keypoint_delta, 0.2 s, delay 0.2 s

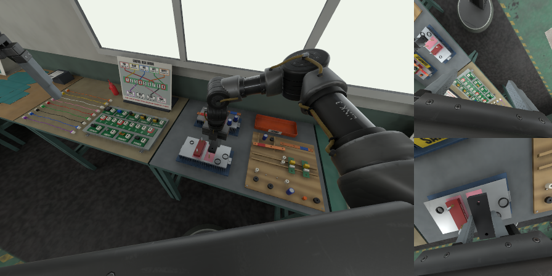R 39 565 406, 0 100 0, 94 0 -35, 35. L -365 169 227, 0 100 0, -94 0 -35, 110. Base. Camera 1531, 0 79 61, 100 0 0

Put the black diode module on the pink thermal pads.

R485506498506499497489500507 L501500500 B500500500
